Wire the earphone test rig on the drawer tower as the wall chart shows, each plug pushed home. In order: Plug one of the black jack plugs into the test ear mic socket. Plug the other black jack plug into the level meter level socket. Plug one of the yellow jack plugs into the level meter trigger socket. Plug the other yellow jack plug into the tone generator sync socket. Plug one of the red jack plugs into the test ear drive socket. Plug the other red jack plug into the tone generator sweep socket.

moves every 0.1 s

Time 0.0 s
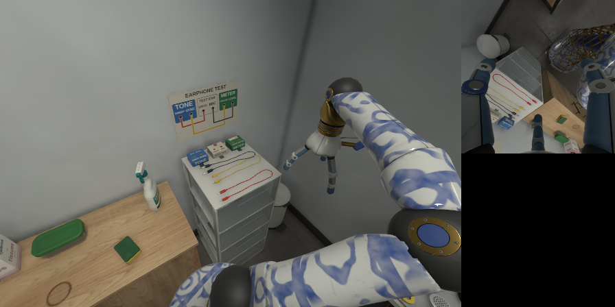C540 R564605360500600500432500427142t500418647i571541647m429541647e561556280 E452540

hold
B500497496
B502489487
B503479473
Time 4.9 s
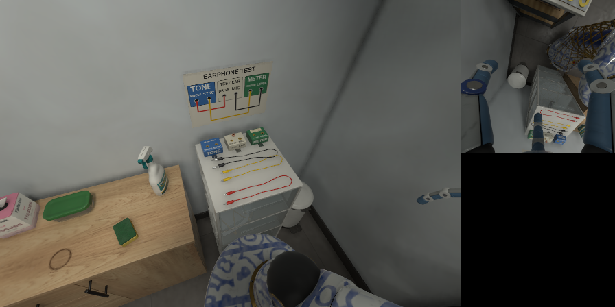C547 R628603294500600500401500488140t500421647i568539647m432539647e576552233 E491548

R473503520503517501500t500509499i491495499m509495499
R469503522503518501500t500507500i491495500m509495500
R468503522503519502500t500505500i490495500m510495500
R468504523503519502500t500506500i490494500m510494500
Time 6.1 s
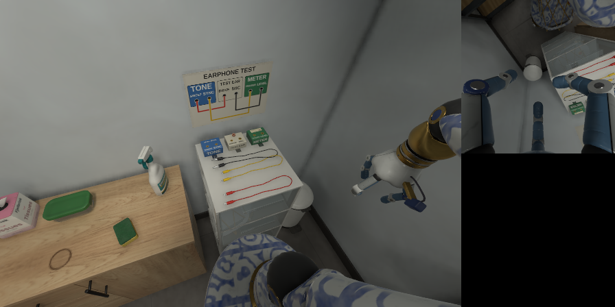C547 R588608323498599512424491564057t500455646i528516634m472516634e555537243 E491548

R469505523503519504500t500512488i491495498m509495498
R468506522503519504500t500511489i495497499m505497499
R469506522503518504500t500510494i495497500m505497500
R469506522503518504500t500507497i497498500m503498500
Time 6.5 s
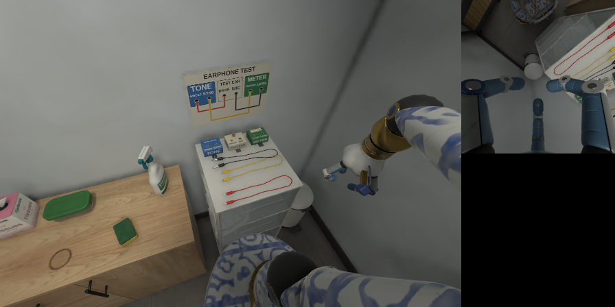C547 R575611333497599516445485582034t500470633i520511633m480511633e549534248 E491548

R469506522502518504500t500506499
R469507522502518504500t500505500
R469507523503518505500t500505500
R469507522503519505500t500502499i498499499m502499499
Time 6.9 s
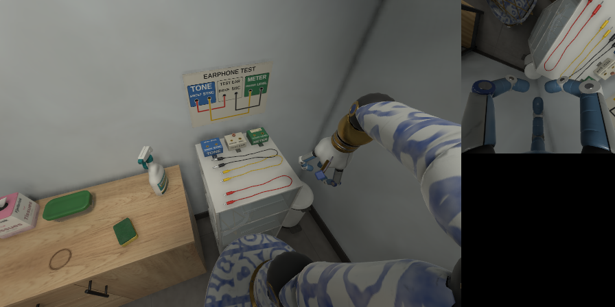C548 R562614342496598520470480593026t500477633i518510633m482510633e544531254 E491548

R469507522503518505500t500504498i494497497m506497497
R469508522502518505500t500501499i499499499m501499499
R469508523502518506500t500503499i496498498m504498498
R469508523503518506500t500500502i503502502m497502502
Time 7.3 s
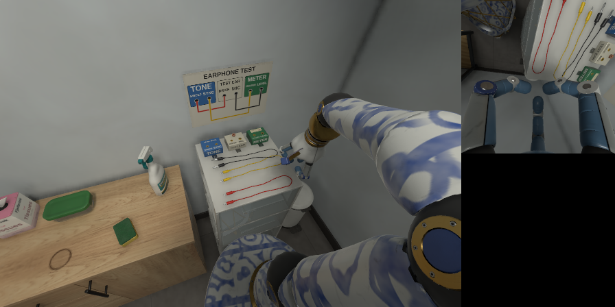C548 R549617352495597523497476597020t500480631i514508631m486508631e540530261 E491548

R469508522503518506500
R469508522502518506500
R468508523502518506500
R468509523502517506500
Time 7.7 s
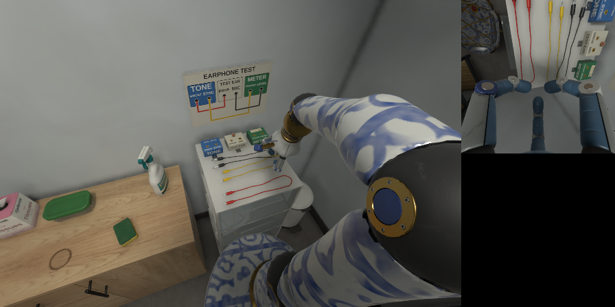C548 R536621361495596527525475593024t500480633i517510633m483510633e535529269 E491548

R469509522503517507500
R469509522503518507500
R469509523502518507500
R469509523502517507500
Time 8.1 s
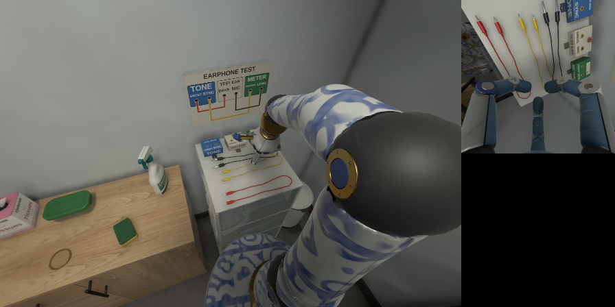C548 R522625371493595532550476583024t500480633i517510633m483510633e530529278 E491548

R469510522502517507500
R472509520502516506500
R475508518502514506500
R481506514502511505500
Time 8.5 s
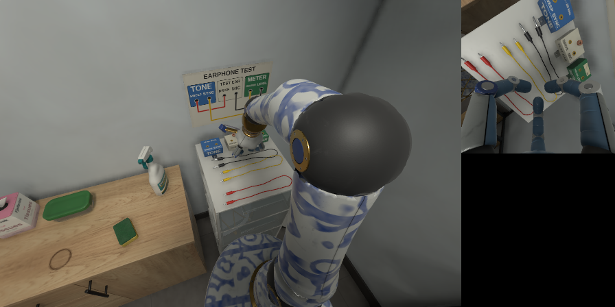C548 R510629380493593535570480568024t500480633i517510633m483510633e524531287 E491548

R488504509501507503500
R494501504
R498500501500501501500
hold
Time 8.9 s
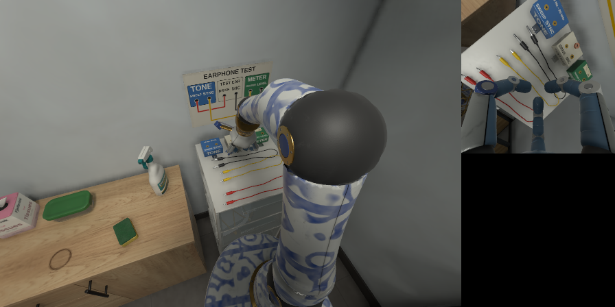C548 R507630382492593536575481563024t500480633i517510633m483510633e522531290 E491548

R500500500
hold
hold
hold
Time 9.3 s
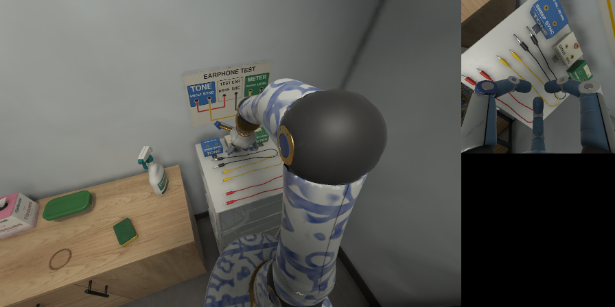C548 R507630382492593536575482563024t500480633i517510633m483510633e522531290 E491548

R498499502498501502500t500499500i501500500m499501500
R495498504495502505500
R491501508491504508500m499500500
R488506511487505511500
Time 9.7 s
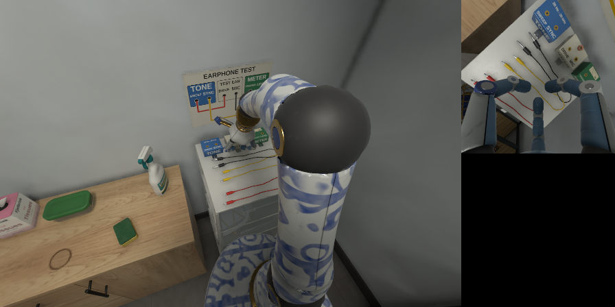C547 R504631384486595528579494561026t500479633i518510633m482510633e521532294 E491548

R486513513486506512500
R486519513485506511500
R486525512485506511500
R487529512485506511500
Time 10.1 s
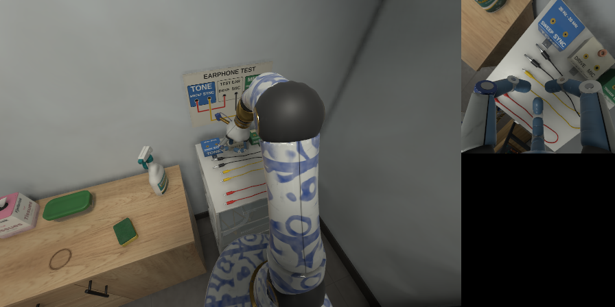C548 R498639389472596509583519552026t500479633i518510633m482510633e518540309 E491548

R488533511484506510500e493528542
R488535509484506509500
R488534506485506508500
R491530503487505507500
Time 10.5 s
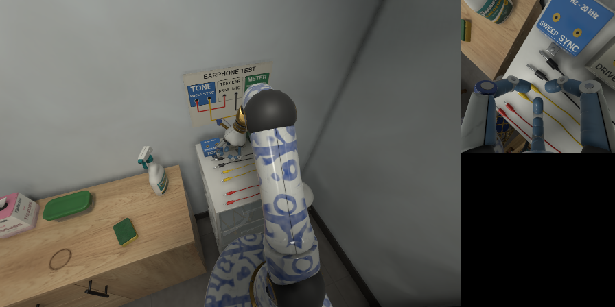C548 R492654391461591490583540538026t500479633i518510633m482510633e516552326 E491548

R494522500490503505500
R496515500494502503500
R498507499497501502500
R499502500
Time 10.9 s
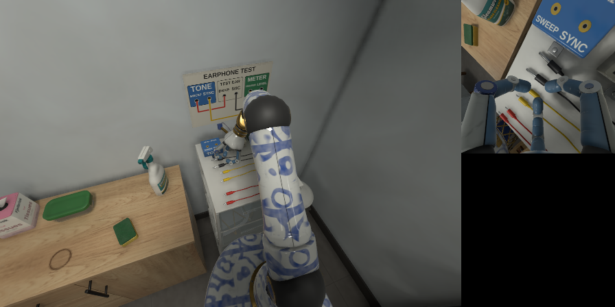C548 R490659391456588483582547533026t500479633i518510633m482510633e516559333 E491548

hold
R500500500
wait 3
R501505499
R501510499500499500500
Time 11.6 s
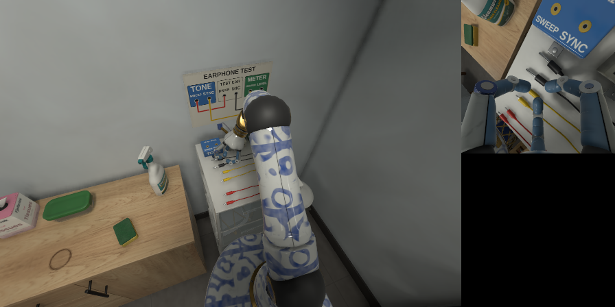C548 R491660391456589484582547533026t500479633i518510633m482510633e516559334 E491548

R501514500
R501516500500498499500
R500517500
R500515500
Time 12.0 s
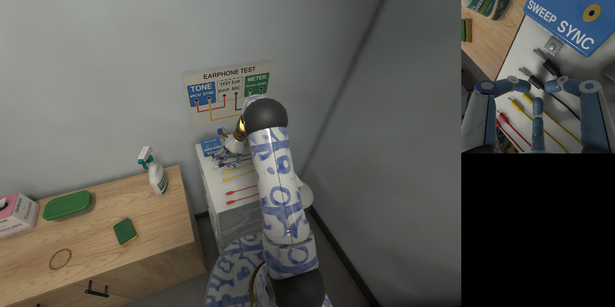C548 R491665391457589482582546535026t500479633i518510633m482510633e516563336 E491548

R500511500
R500508499
R500505499i500501500
Ri501502501m500501500
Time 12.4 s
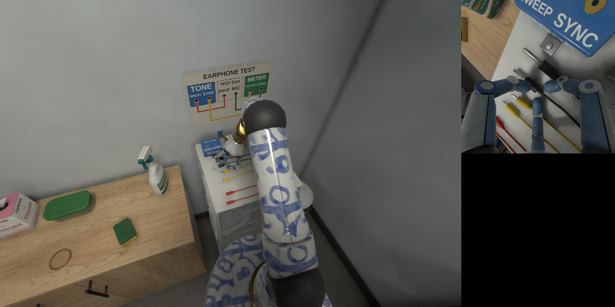C547 R491669391458589483582546535025t500479633i518509632m482510633e516564337 E491548

Rt500506500i496499501m505498500
hold
hold
Rt500504500i495499500m505498500
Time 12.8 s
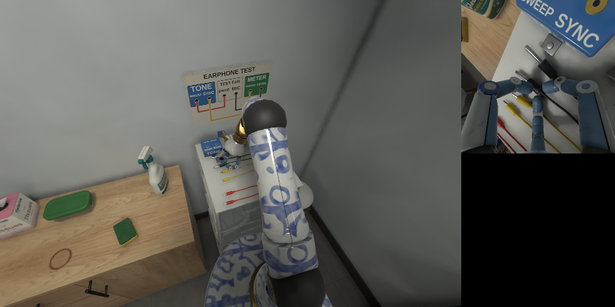C547 R491669391457589483582546535017t500483632i515507633m486508633e516564337 E491548

R500505500499500500500i495498500m505498500
Ri495498500m505498500
Ri500501500m501500500
Rt500502501
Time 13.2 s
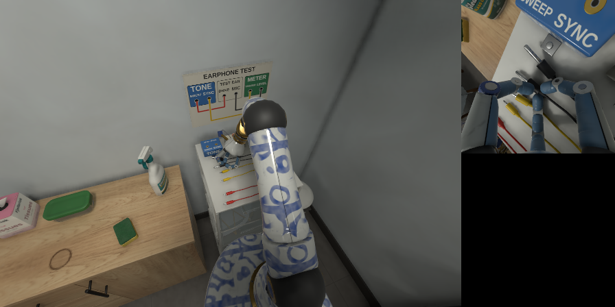C547 R491669391457589482582546535012t500485631i513506633m488506634e516564338 E491548

Rt500503501
Rm500500499
hold
hold
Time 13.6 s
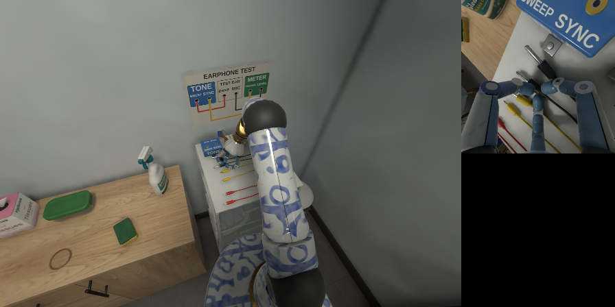C547 R491669391457589482582546535013t500486631i513507633m488507633e516564338 E491548

hold
Rt500498501i499500499m501499499
Rt500500501i496498498m504498498
Rt500501500i495498497m505497497
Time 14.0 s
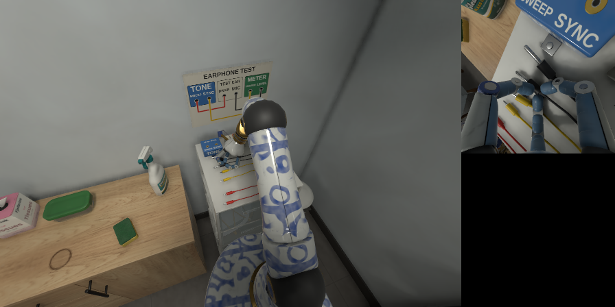C547 R491669391457589482582546535013t500485630i513506632m488506632e516564338 E491548

hold
hold
R500502500t500504500i494498497m506497496
R500500500t500504499i493497496m507497495
R500497500t500504499i492497495m508496495
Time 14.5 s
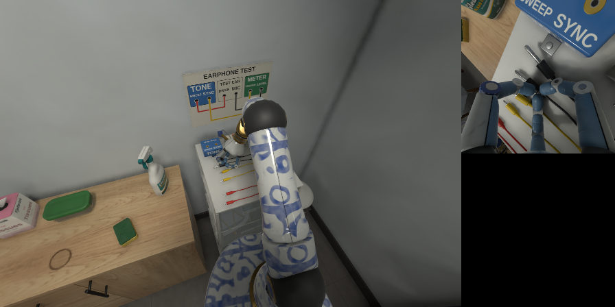C548 R491669391457589482582546534008t500487630i511505631m490505631e516564337 E491548

R500493499t500504499i492497495m508496495
R500489499t500503499i492497495m508497495
R500487500t500504499i491497495m509497495
R500487500i491497495m509497495
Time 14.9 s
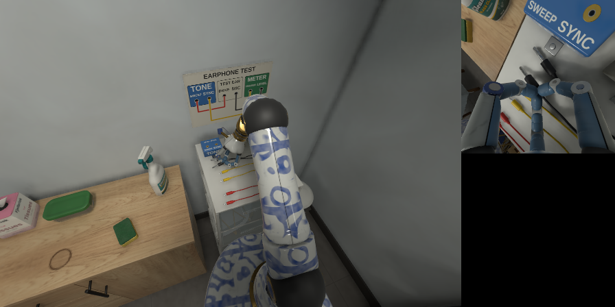C548 R491665391457589482582546534003t500490629i509503630m491503630e516562336 E491548

R500488500t500503499i491497494m510497494
R500492500t500503499i490496494
Rt500503499m510496494
Rt500503499
